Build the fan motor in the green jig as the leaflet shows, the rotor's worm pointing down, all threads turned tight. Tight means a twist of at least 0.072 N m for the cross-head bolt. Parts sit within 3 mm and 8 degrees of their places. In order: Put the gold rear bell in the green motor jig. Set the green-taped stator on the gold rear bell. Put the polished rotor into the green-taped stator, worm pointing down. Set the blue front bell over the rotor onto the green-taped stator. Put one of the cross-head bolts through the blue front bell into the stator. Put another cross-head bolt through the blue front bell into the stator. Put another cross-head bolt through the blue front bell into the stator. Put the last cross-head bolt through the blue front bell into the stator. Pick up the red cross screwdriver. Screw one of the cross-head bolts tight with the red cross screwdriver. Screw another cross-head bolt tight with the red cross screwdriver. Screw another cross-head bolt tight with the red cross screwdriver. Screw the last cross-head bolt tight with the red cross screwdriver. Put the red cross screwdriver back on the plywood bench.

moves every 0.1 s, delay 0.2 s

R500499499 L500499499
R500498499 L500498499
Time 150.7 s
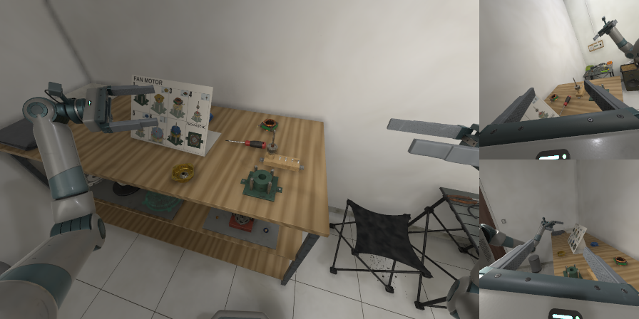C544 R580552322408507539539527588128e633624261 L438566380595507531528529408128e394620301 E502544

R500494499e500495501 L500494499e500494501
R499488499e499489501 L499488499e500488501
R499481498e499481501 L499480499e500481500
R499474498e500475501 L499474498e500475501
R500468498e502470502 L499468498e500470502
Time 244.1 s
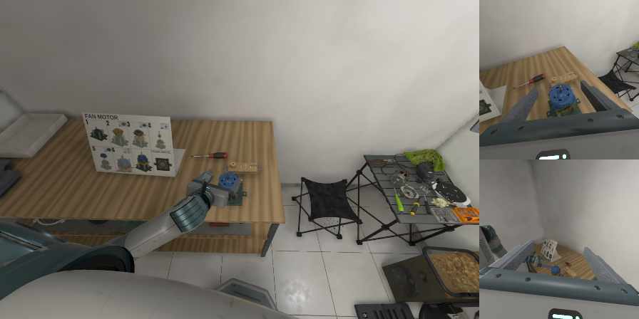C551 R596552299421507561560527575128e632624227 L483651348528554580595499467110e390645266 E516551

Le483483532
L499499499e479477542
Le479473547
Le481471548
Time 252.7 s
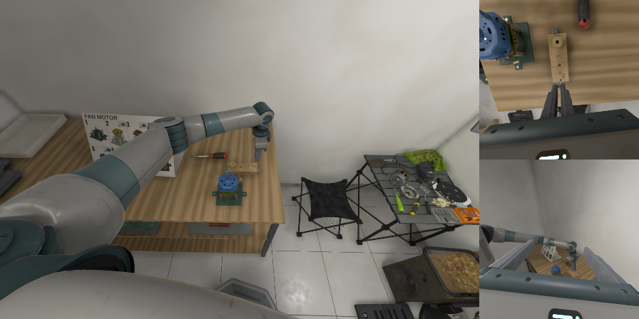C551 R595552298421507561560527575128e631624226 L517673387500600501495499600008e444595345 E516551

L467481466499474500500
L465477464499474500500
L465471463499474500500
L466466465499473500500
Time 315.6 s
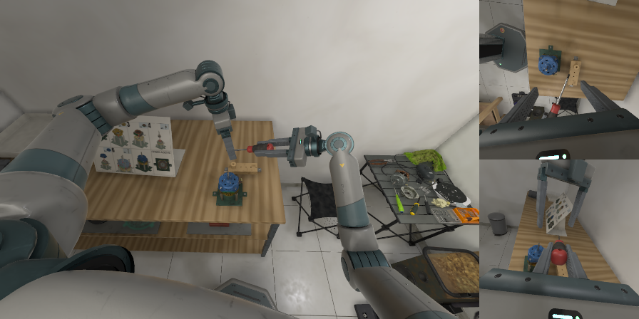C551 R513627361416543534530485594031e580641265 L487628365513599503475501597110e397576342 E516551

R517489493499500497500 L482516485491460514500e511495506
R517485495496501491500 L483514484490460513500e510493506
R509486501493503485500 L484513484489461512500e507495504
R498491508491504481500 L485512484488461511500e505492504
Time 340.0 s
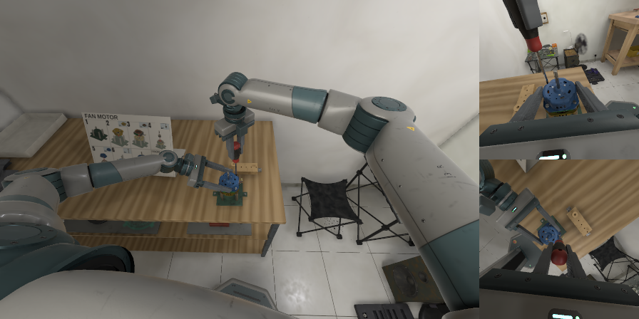C551 R497636359500600500570500572031e571564317 L492670351588547498497500400083e371605303 E516551

R501498498500419500500
R501498497500419500500
R501498497500418500500
R501499498500422500500
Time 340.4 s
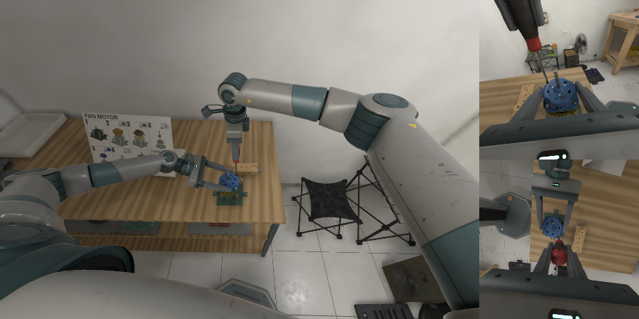C551 R497636359500600500482500598031e571562317 L492670351588547498497500400083e371605303 E516551

R501499498500435500500
R501499499500451500500
R501499498500463500500
R501499498500469500500
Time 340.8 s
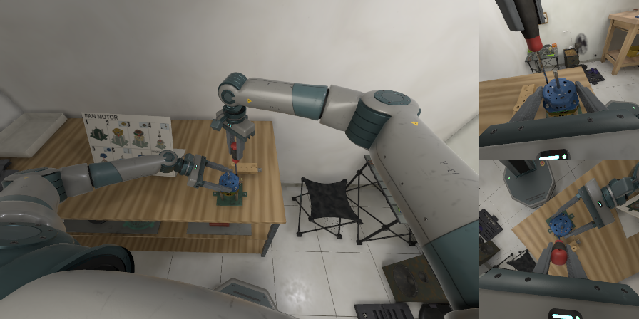C551 R497636359500600500423500563031e571561317 L492670351588547498497500400083e371605303 E516551

R501498498500472500500
R501498498500472500500
R501498499500460500500
R501499499500445500500
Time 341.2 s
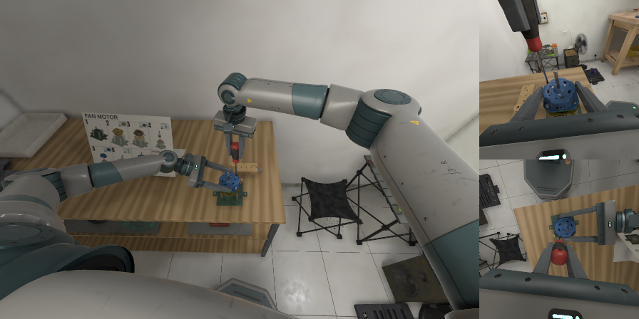C551 R497636359500600500404500527031e571560317 L492670351588547498497500400083e371605303 E516551

R501502499500448500500
R501505499500464500500
R501506498500498500500
R501504498500532500500
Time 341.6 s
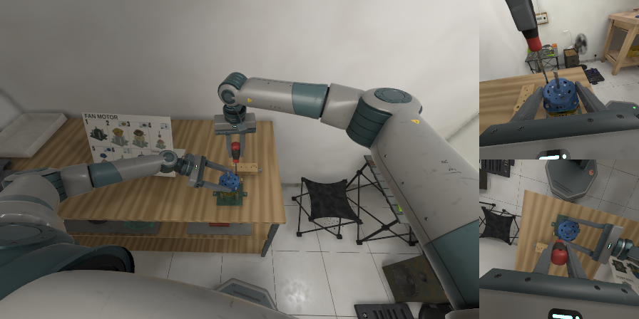C551 R497636359500600500402500479031e571560317 L492670351588547498497500400083e371605303 E516551

R501502498500558500500
R501502498500573500500e498511499
R501502498500579500500
R501502498500581500500
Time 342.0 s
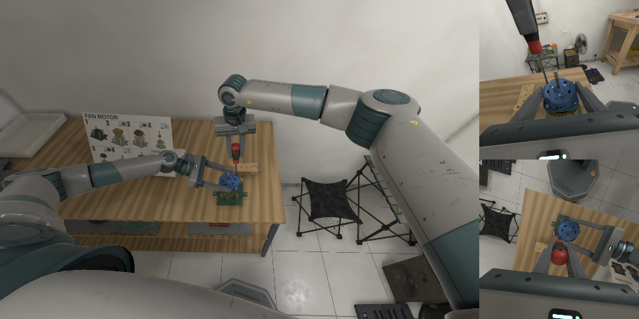C551 R497637359500600500400500497031e571561317 L492670351588547498497500400083e371605303 E516551

R501501498500575500500
R501501498500560500500
R501501498500546500500
R501501498500535500500
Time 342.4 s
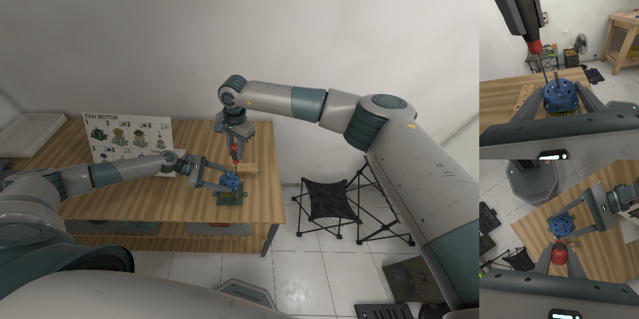C551 R497637359500600500435500576031e571564317 L492670351588547498497500400083e372605303 E516551

R501501498500531500500
R501501498500529500500
R501501499499528500500
R501501499499528500500
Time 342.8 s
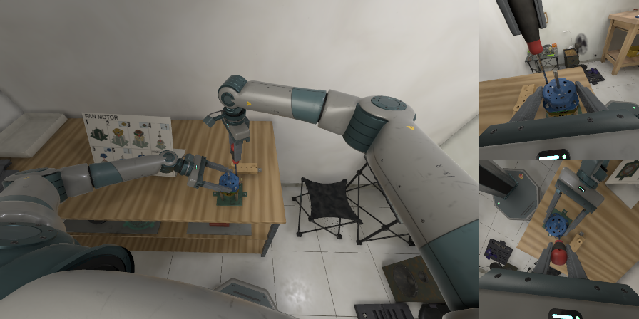C551 R497637359500600501468500595031e571564317 L492670351588547498497500400083e372605303 E516551

R501501498499527500500
R501501498500527500500
R501501498500527500500
R501501498500528500500
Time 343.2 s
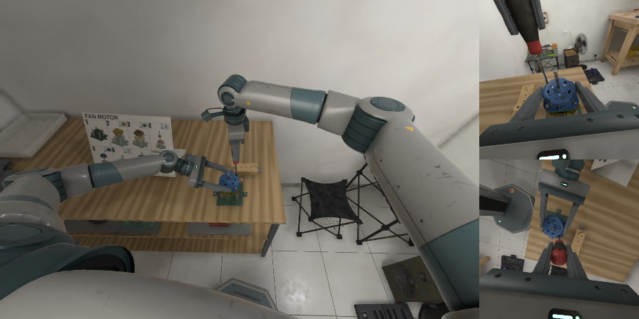C551 R497637359500600500496500600031e571565317 L492670351588547498497500400083e372605303 E516551

R501501498500529500500
R501501498500541500500
R501502498500556500500
R501502498500569500500
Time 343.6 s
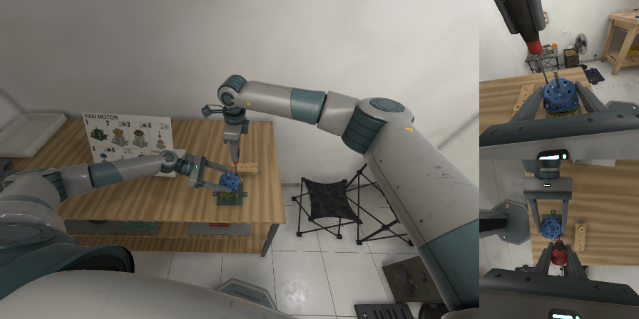C551 R497637359500600500524500597031e571565317 L492670351588547498497500400083e372605303 E516551

R502501498500577501500
R502501499500580501500
R502502499500581501500
R501502499499582501500
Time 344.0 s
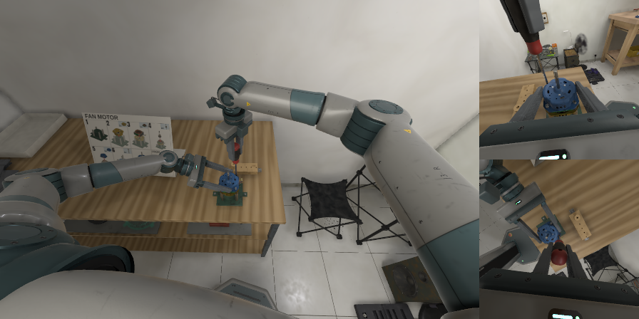C551 R497637359500600501580499560031e571567316 L492670351588547498497500400083e372605303 E516551

R501502498500582500500
R501502498500582500500
R501502498500582500500
R501502498500582501500
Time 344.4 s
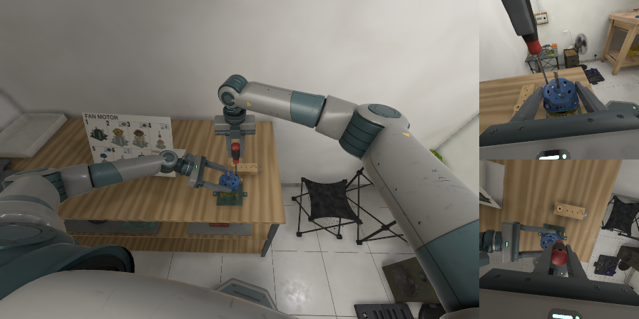C551 R497637359500600500600500491031e571568316 L492670351588547498497500400083e371605303 E516551

R502502498500582501500
R501502498500575501500
R501502498500554501500
R501501498500532501500
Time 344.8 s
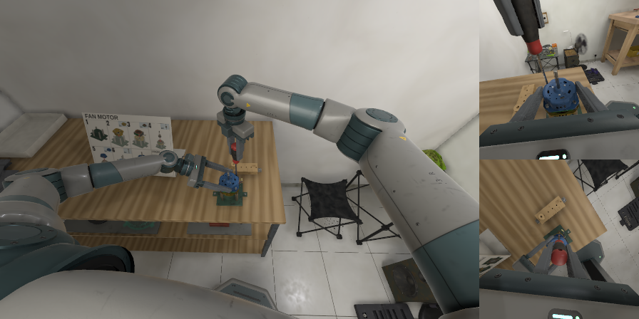C551 R497637359501600500560500420031e570571316 L492670351588547498497500400083e372605303 E516551

hold
hold
hold
hold
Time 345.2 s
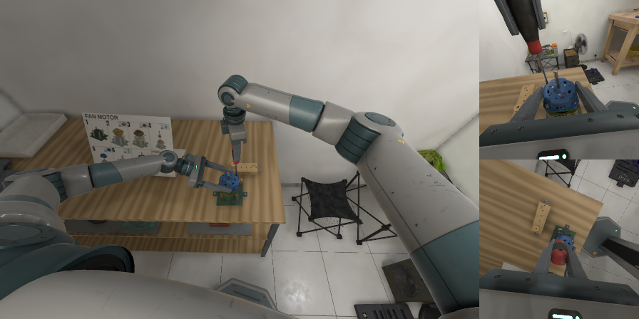C551 R497637359500600500518500402031e570573316 L492670351588547498497500400083e372605303 E516551

hold
R500498498500502500500
R500495498500500500500
R500494498500480500500
R501494499500456500500
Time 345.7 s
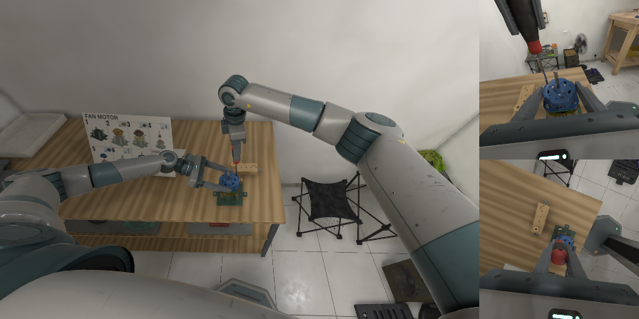C551 R497637359500600500516500401031e570573316 L492670351588547498497500400083e371605303 E516551

R501496499500435501500e499493502
R501497499500425500500e499494501
R500498499500421500500
R500498499500419500500
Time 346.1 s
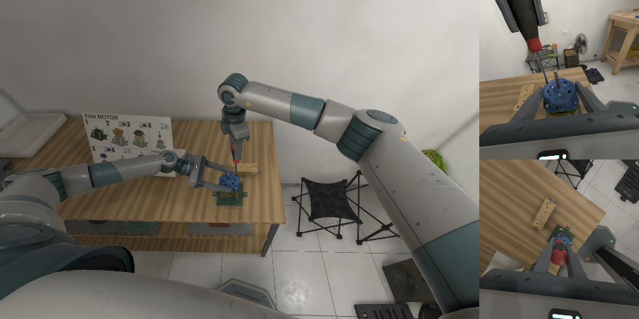C551 R497636359500600500556500417031e571571316 L492670351588547498497500400083e372605303 E516551

R500499498500419500500
R500499498500418500500
R501499498500419500500
R500499498500418501500
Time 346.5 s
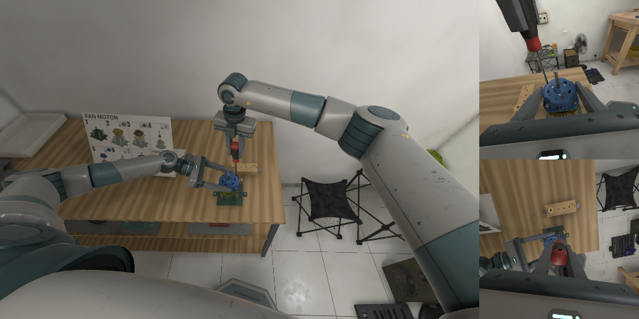C551 R497636359500600500599500485031e571568316 L492670351588547498497500400083e371605303 E516551

R500499498500419501500
R500498498500418500500
R501498498500418500500
R501498498500418500500
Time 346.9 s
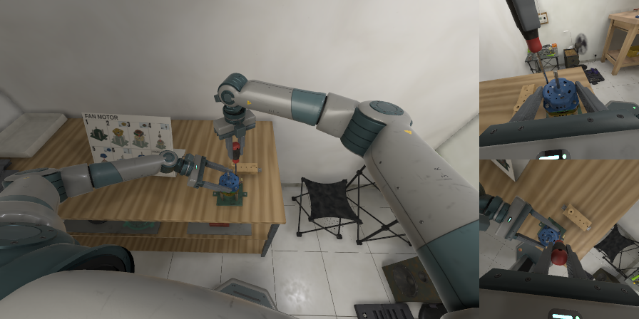C551 R497636359500600500576500564031e571566316 L492670351588547498497500400083e372605303 E516551

R501499497500419500500
R501499498500419500500
R501499498500419500500
R501499498500418500500
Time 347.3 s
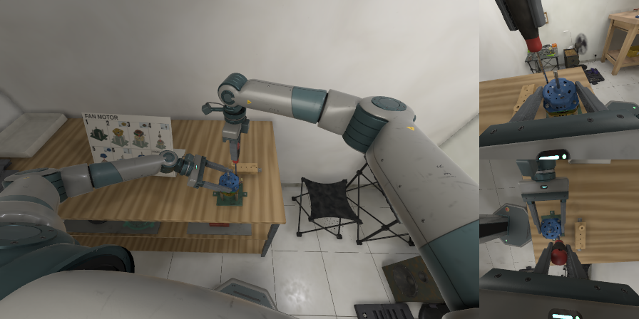C551 R497636359500600500512500599031e571564317 L492670351588547498497500400083e372605303 E516551

R501499498500422500500
R501498498500435500500
R502498498500451500500
R502498498500463500500
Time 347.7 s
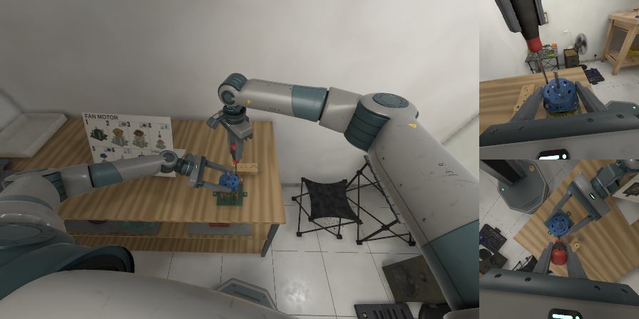C551 R497636359500600500434500575031e571562317 L492670351588547498497500400083e371605303 E516551

R501499498500469500500
R501499498500472500500
R501499498500472500500
R501499499500460500500
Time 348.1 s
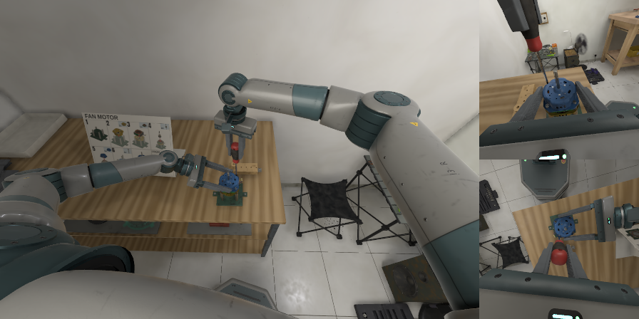C551 R497636359500600500406500533031e571561317 L492670351588547498497500400083e372605303 E516551

R501499499500445500500
R501501499500448500500
R501505498500464500500
R501505498500498500500
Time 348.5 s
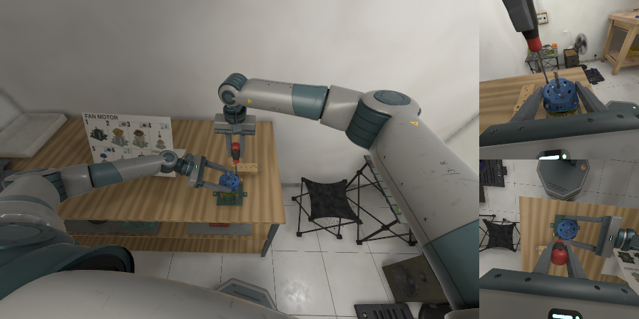C551 R497636359500600500400500500031e571561317 L492670351588547498497500400083e372605303 E516551

R501504498501532500500
R501502498500559500500
R500502498500573500500e498510499
R500502499500579500500
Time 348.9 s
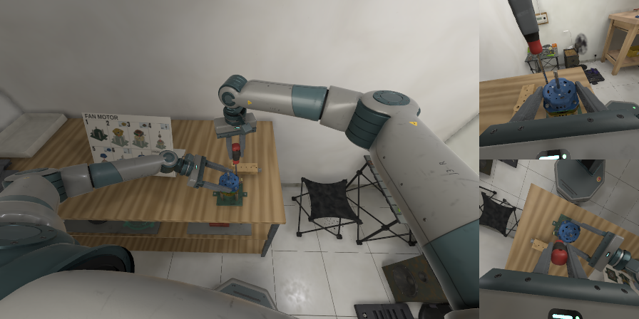C551 R497637359500600500402500481031e571561317 L492670351588547498497500400083e372605303 E516551

R500501499500581500500
R501501499500575500500
R501501498500561500500
R501501498500546500500
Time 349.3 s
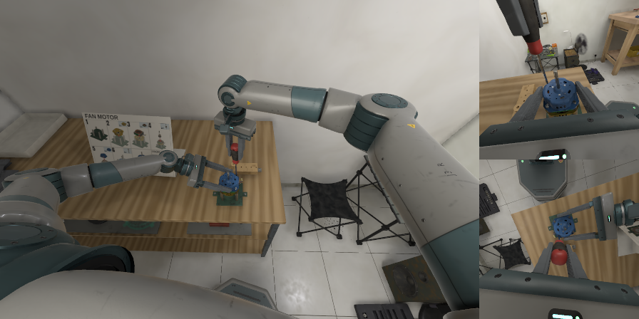C551 R497637359500600500422500562031e571563317 L492670351588547498497500400083e372605303 E516551

R501501498500535500500
R501501498500530500500
R501501498500528500500
R501501498500528500500
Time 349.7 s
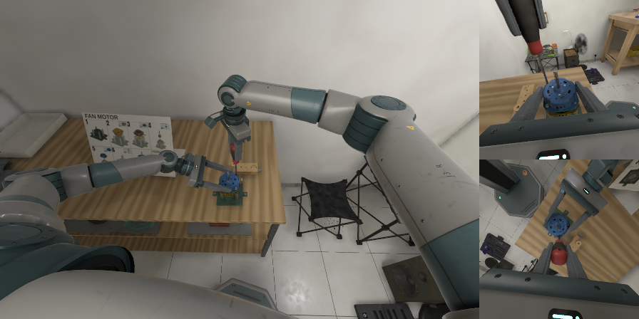C551 R497637359500600500457500591031e571564317 L492670351588547498497500400083e371605303 E516551

R501501498500528500500
R501501498499528500500
R501501498499528500500
R501501498499528500500
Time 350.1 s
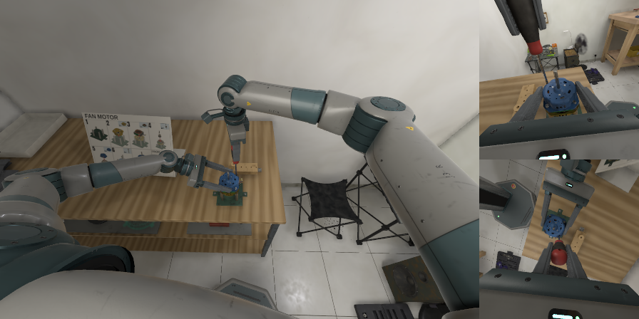C551 R497637359500600501485499599031e571564317 L492670351588547498497500400083e371605303 E516551

R501501498500528500500
R501501498500529500500
R501501498500540500500
R501501498500555501500
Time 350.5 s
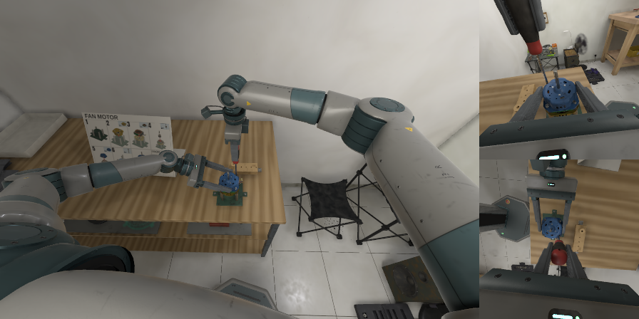C551 R497637359500600500517500599031e571565317 L492670351588547498497500400083e371605303 E516551

R502501499500569501500
R502502499500577501500
R502502499499581501500
R501501498499582500500e496514498
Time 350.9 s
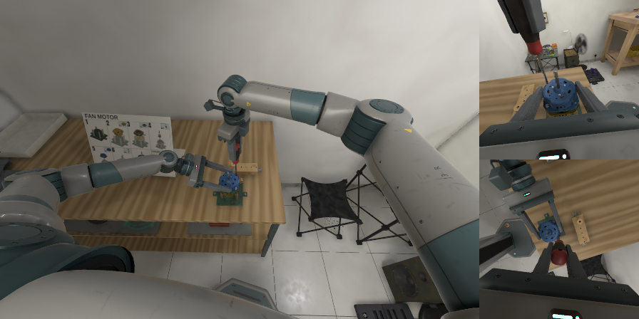C551 R497637359500600501566499575031e571566316 L492670351588547498497500400083e371605303 E516551

R501501498499582500500
R501502498500582500500
R501502498500582500500
R501501498500582501500
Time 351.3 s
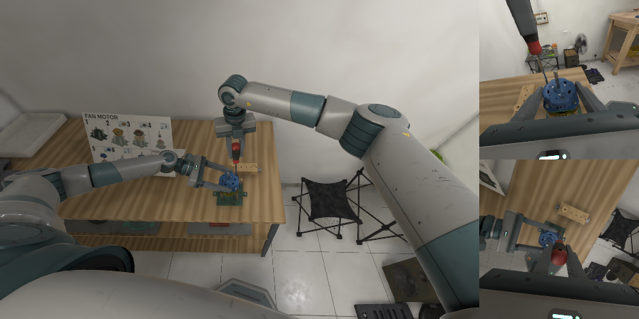C551 R497637359500600500600500502031e570569316 L492670351588547498497500400083e371605303 E516551

R502501498500582501500
R502501498500582501500
R501502498500576501500
R501501498500555501500
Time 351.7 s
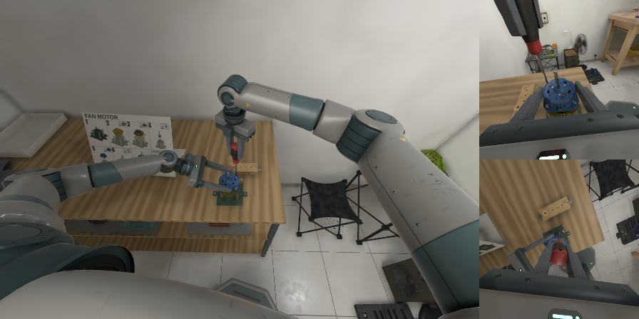C551 R497637359501600500568500427031e570573316 L492670351588547498497500400083e371605303 E516551

hold
hold
hold
hold
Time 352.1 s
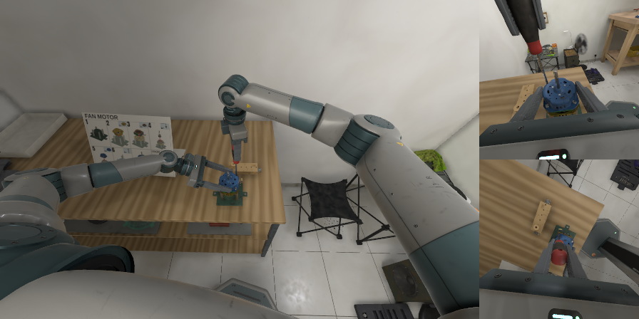C551 R497637359500600500521500402031e570574315 L492670351588547498497500400083e371605303 E516551

hold
R501498498500503500500
R501495498500500500500
R500494498500480500500e500484503
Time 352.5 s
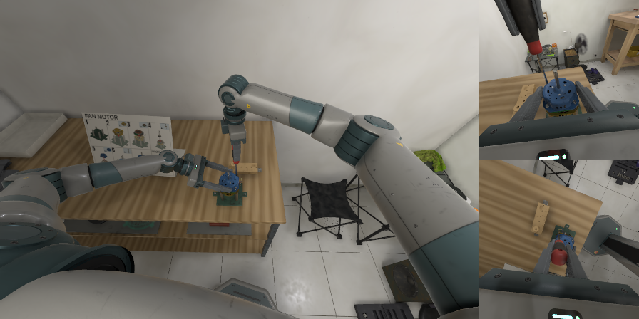C551 R497637359500600500517500401031e570574315 L492670351588547498497500400083e371605303 E516551

R500494499500456501500e501479504
R500496499500435500500
R501497499500425500500
R500498499500421500500
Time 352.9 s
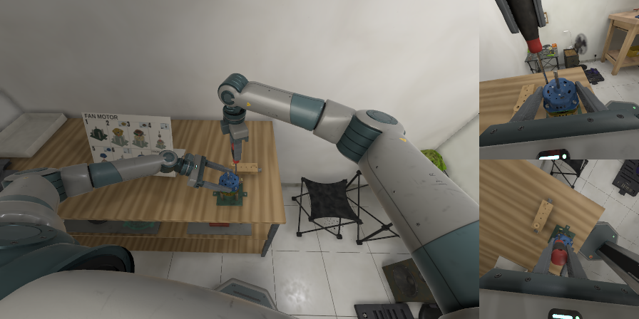C551 R497636359500600500547500412031e571570316 L492670351588547498497500400083e371605303 E516551

R500498499500419500500
R500499498500419501500
R500499498500419501500
R501498498500419500500
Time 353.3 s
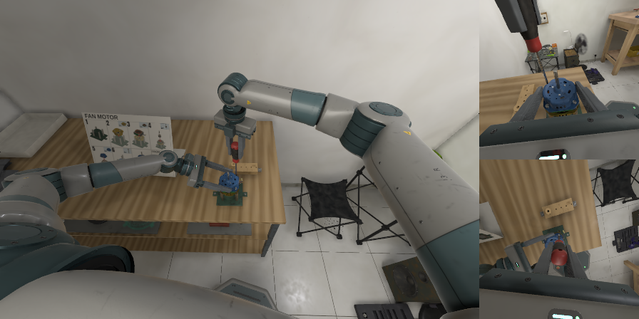C551 R497636359500600500597500475031e571566316 L492670351588547498497500400083e371605303 E516551

R501498498500418500500
R500498498500418500500
R500499498500418500500
R500499498500419500500
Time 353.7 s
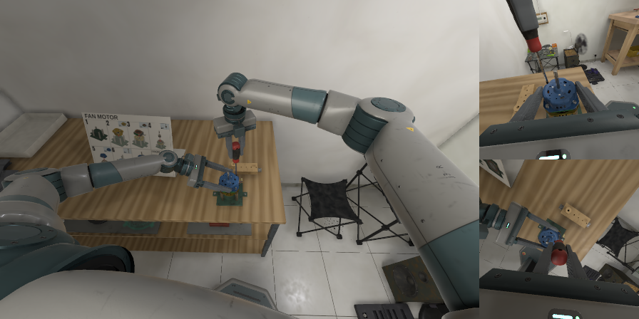C551 R497636359500600500583500556031e571564317 L492670351588547498497500400083e371605303 E516551

R501499498500419500500
R501499498500418500500
R501499498500418500500
R501498498500418500500
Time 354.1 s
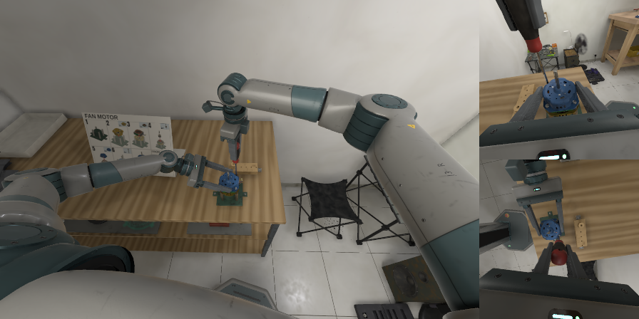C551 R497636359500600500524500597031e571563317 L492670351588547498497500400083e371605303 E516551

R501498498500418500500
R502498498500422500500
R502499498500436500500
R502499498500451500500
